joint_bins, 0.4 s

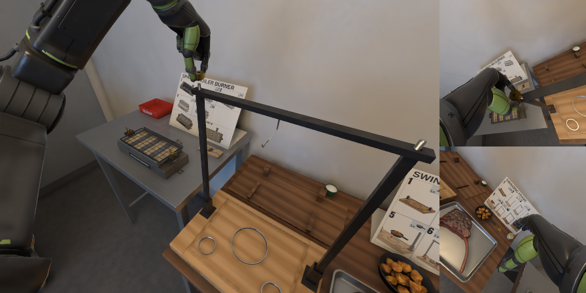R joints 72 140 -64 108 122 -64 -24, 178 -581 1151, 0 0 -100, 100 -9 0, 96, tips 15 -12 123, 21 106 124, 4 106 125, -13 107 122, -28 104 102. L joints 111 37 -62 85 78 -104 38, 514 187 1320, 1 0 -100, -99 14 0, 14, tips 15 -27 124, 16 -66 125, 6 -46 63, -11 -43 56, -22 -41 51. Torso joints 458. Base. Head 16 37. Camera 104 22 1441, 77 21 -60, 27 -96 0

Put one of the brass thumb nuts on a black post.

128 128 128 128 128 128 128 255 128 128 128 128 128 128 128 128 128 128 128 128 128 128 128 125 131 129 133 128 130 131 0 128 128 128 128 128 128 128 128 128 128 128 128 128 128 128 128 128 128 128 128 128
